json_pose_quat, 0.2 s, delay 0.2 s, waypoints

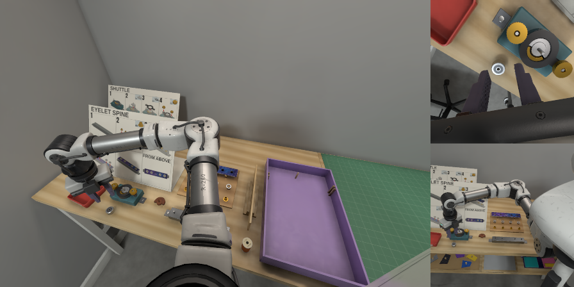R 674 240 78, 1 0 -100, 25 -97 1, 34. Base. Camera 249 -28 591, 71 -25 -65, -33 -94 0
{"arm": {"position": [0.674, 0.240, 0.078], "rotation": [0.003, 0.992, 0.124, 0.006], "gripper": 0.034}, "base": [0.000, 0.000, 0.000]}

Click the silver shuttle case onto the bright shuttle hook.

{"arm": {"position": [0.653, 0.247, 0.038], "rotation": [0.003, 0.886, 0.463, 0.006]}}
